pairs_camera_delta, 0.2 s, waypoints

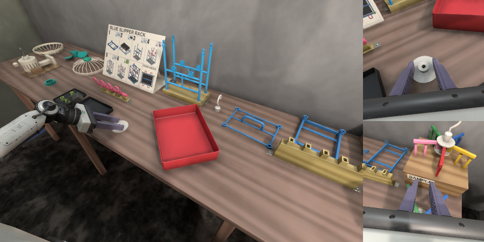R 653 165 304, 30 -2 95, 92 27 -28, 28. L -280 12 743, 63 16 76, 56 57 -59, 46. Base. Head 18 44. Camera 545, 0 -72 -69

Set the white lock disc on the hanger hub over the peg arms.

R: position x=+0 y=+0 z=+0 | L: position x=+0 y=+0 z=+0 grip=-40 | base forward=+0 left=+0 turn_left=+0.0 | head pan=-0.1 tilt=+0.0
